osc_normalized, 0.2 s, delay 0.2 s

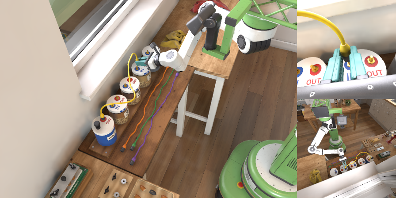R 853 163 1015, 89 18 -42, 19 -98 0, 17. Base. Camera 136 978 2041, 39 -48 -78, -81 -59 -5

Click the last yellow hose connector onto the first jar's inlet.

[0.000, 0.000, 0.000, 0.000, 0.000, 0.000, 1.00, 0.000, 0.000, 0.000]
